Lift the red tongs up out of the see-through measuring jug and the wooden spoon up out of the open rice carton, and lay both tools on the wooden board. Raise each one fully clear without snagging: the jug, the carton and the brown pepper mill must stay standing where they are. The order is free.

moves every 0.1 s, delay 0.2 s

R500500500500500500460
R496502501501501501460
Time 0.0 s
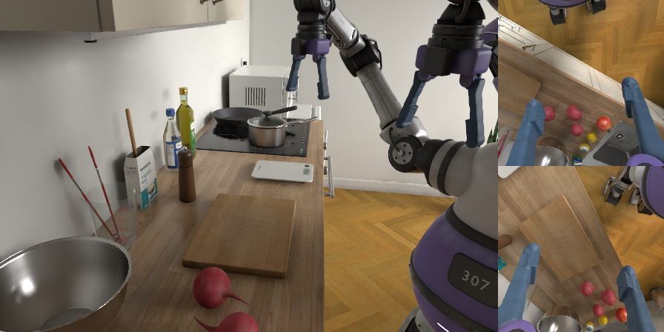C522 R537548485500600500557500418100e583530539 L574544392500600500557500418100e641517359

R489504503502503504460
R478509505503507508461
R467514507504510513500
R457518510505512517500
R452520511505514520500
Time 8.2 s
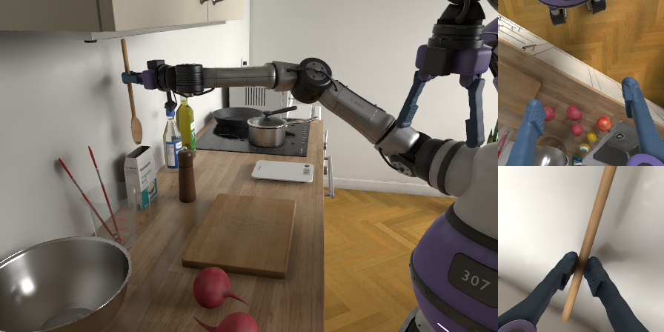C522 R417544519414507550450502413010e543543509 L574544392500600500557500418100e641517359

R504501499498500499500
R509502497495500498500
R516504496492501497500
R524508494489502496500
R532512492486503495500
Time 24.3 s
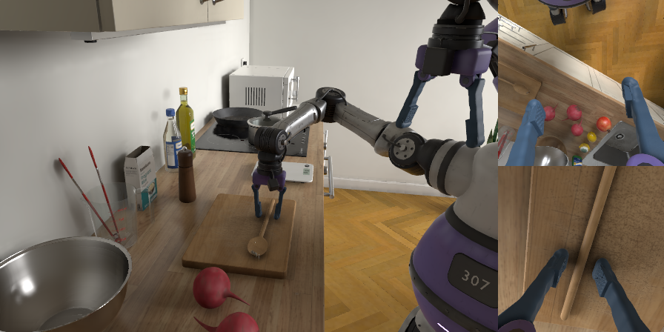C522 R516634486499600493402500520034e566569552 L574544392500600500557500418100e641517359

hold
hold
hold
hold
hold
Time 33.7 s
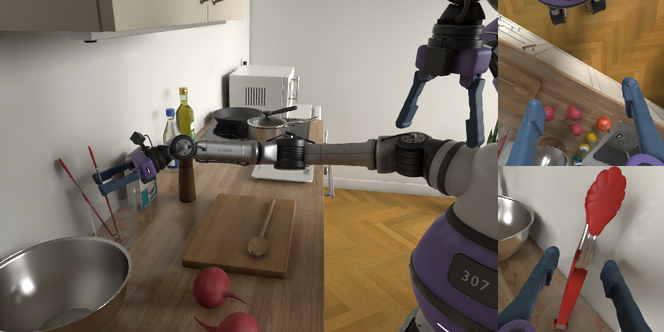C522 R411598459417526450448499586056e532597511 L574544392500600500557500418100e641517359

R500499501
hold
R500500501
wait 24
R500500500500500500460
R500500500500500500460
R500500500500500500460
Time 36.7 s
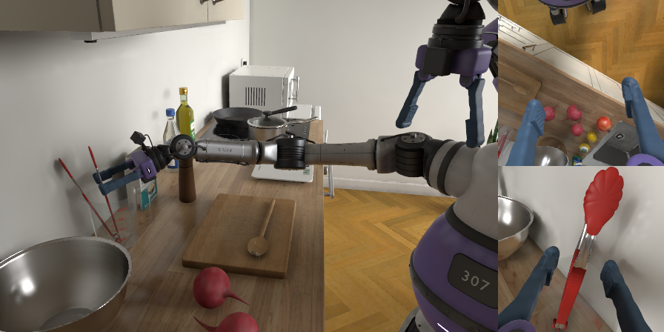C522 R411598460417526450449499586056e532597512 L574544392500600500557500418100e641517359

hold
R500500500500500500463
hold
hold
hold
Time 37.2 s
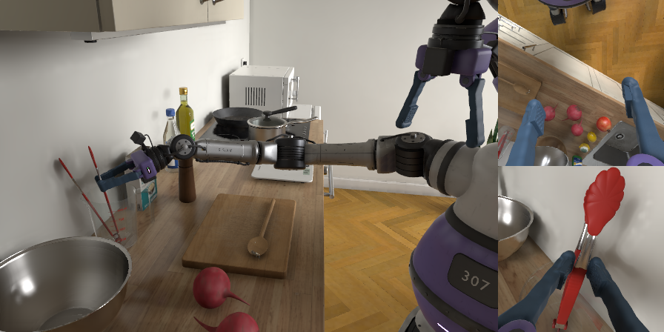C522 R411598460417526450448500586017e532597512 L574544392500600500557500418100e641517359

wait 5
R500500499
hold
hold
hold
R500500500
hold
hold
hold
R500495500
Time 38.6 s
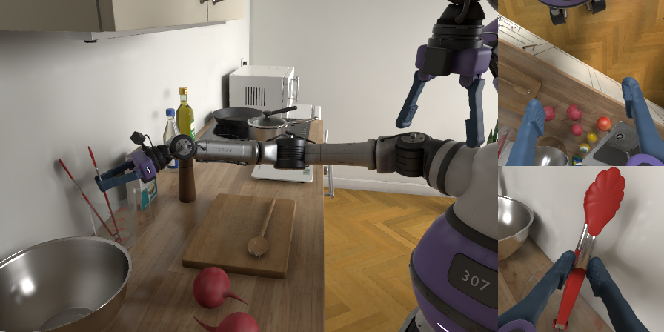C522 R411598460417526450449499586016e532597511 L574544392500600500557500418100e641517359

R500489500499501500500
R501480501499502501500
R502472502
R502465501500502501500
R502462501499503502500
R502461501499502502500
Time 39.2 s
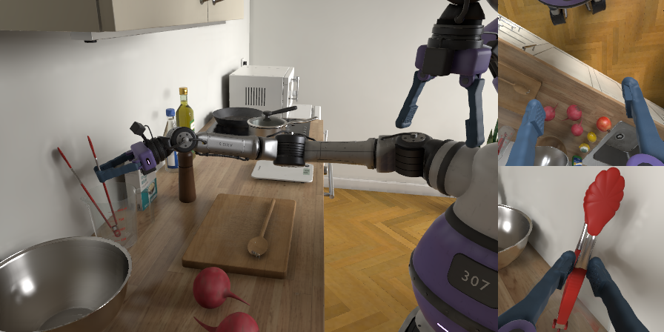C522 R411590460416525452450500587016e532594512 L574544392500600500557500418100e641517359

R502461502499502502500
R502461501499503502500
R502462501499503502500
R502464501
R501469501499501501500
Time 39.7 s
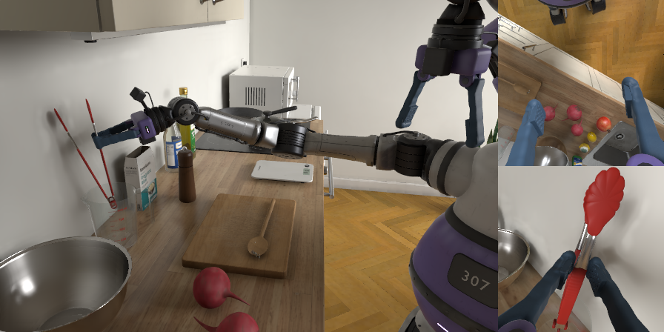C522 R413569461413522456454499589016e531586510 L574544392500600500557500418100e641517359

R501478501499502502500
R501487501
R500493500
hold
hold
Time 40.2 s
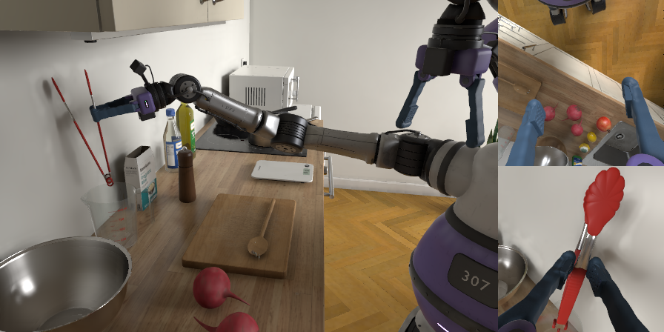C522 R413554461411520458457500590016e530580507 L574544392500600500557500418100e641517359

hold
hold
hold
hold
hold
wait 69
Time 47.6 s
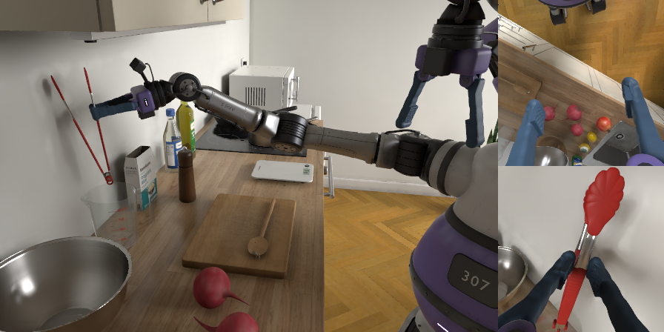C522 R413554461411519458457500590016e530579507 L574544392500600500557500418100e641517359

hold
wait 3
R505500500502500500500
R511501501505500499500
R519503502508500499500
R527505503511500499500
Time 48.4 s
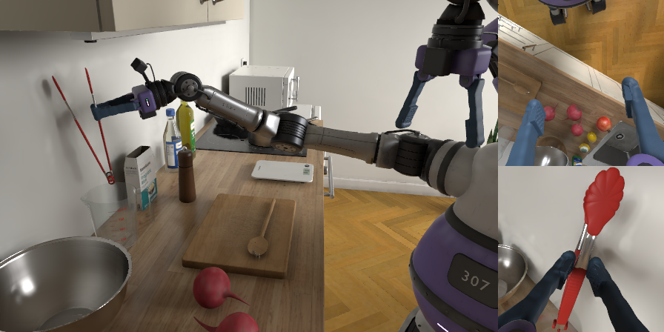C522 R415554461411521459457498590016e530580508 L574545392500600500557500418100e641517359

R536508503515500499500
R543511504518500498500
R546515504518501497500
R547520504518501496500
R547525504519501496500
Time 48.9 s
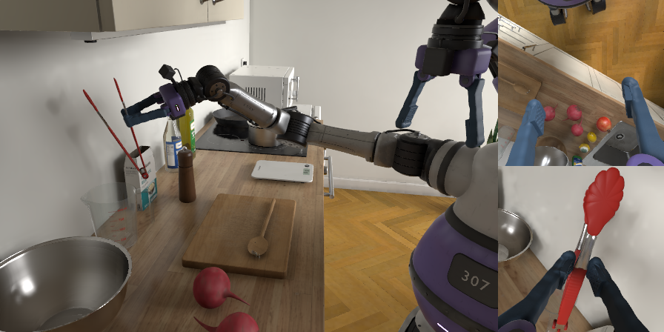C522 R433559463411533467458474587016e536582522 L574544392500600500557500418100e641517359

R546528505519502495500
R544531504518502494500
R542534504518502494500
R540538505519501495500
R538540505518501495500
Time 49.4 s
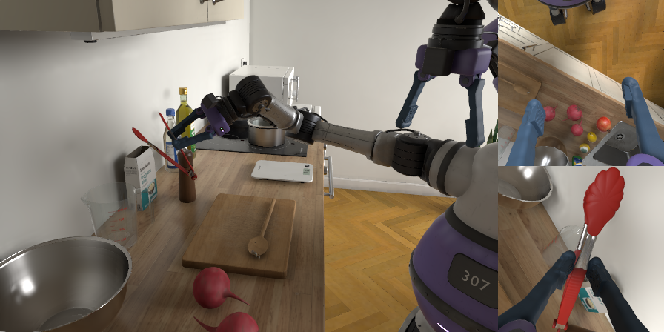C522 R459574465414548484458449575016e544583534 L574544392500600500557500418100e641517359

R535542505518502494500
R532545504518501494500
R528546504518500495500
R525547504518500495500e498503499
R521546504518499495500e496503496
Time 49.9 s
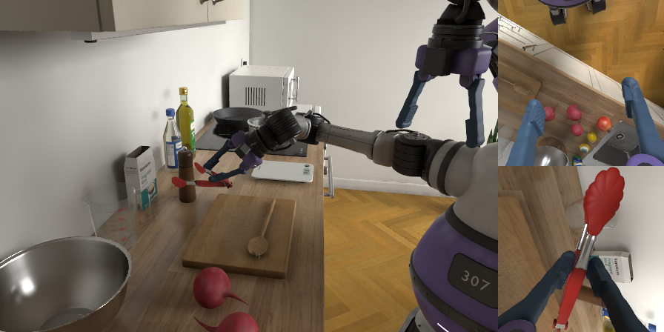C522 R478597468418558504454430555016e548585539 L574544392500600500557500418100e641517359

R516542503517498495500
R511536502514498496500
R507530501511499497500
R504522501507499498500
R502515501504499499500
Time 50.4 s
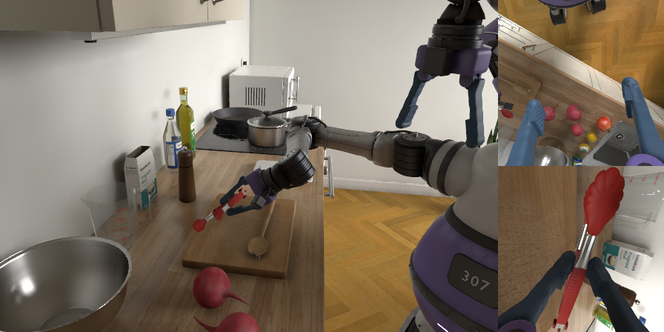C522 R488620470423560520447421530016e546588537 L574544392500600500557500418100e641518359

R501509500
R500504499
hold
hold
hold
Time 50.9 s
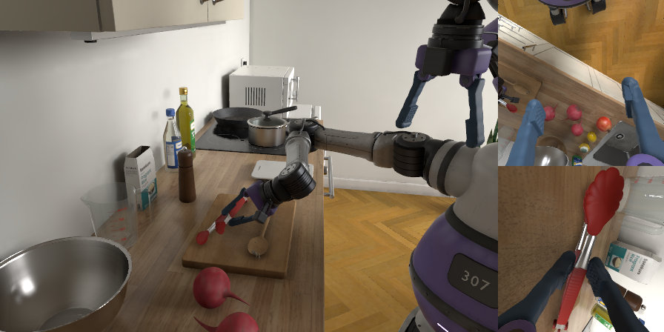C522 R488626470423560523445420525016e545590536 L574544392500600500557500418100e641517359

hold
hold
hold
R500501500500500500539
hold
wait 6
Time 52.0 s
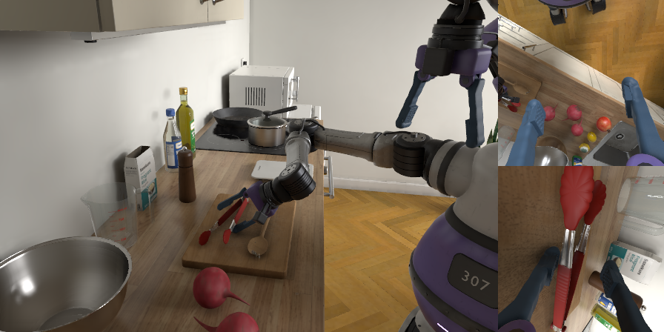C522 R488626470423560523445420525056e545590536 L574544392500600500557500418100e641517359

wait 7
R502499499500500499500
R505499498499500498500
R509499497498500496500
R512498496498500495500
R513492495498500493500
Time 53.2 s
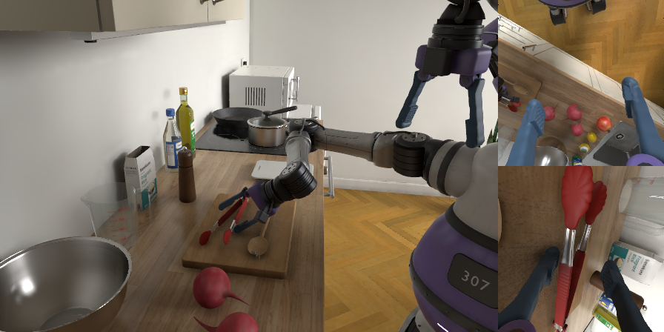C522 R490626469425562522444422526056e545590536 L574544392500600500557500418100e641517359

R512484495497500492500
R509474496497500492500
R506466498498500493500
R503463499499501496500
R501464500499501498500
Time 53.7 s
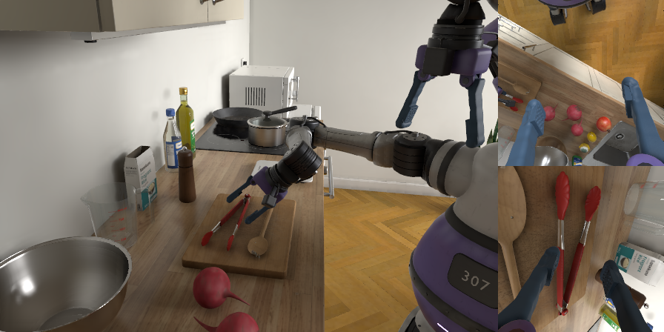C522 R496617467434572519434431530056e544588535 L574544392500600500557500418100e641517359

R500472500
R500482500
R500492500
hold
hold
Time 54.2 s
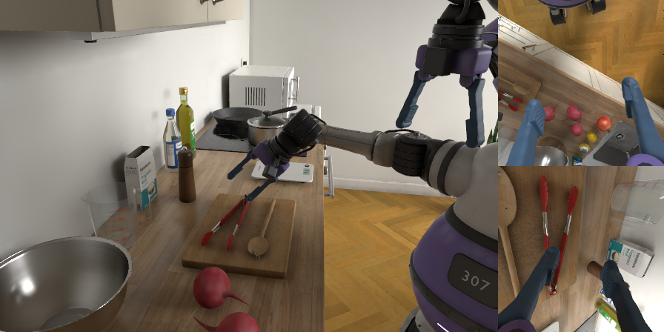C522 R497602467436575518432434531056e542585533 L574544392500600500557500418100e641517359

hold
hold
hold
hold
hold
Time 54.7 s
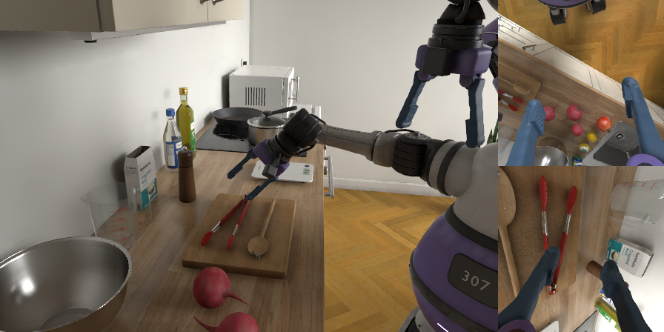C522 R497602467436575519432434531056e542585532 L574544392500600500557500418100e641517359

hold
hold
hold
hold
hold
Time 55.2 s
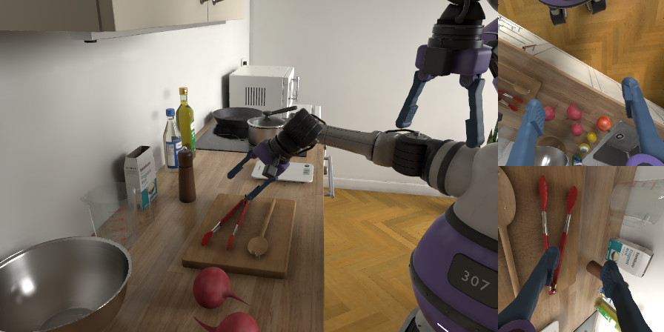C522 R497602467436574519432434531056e542585532 L574544392500600500557500418100e641517359

done
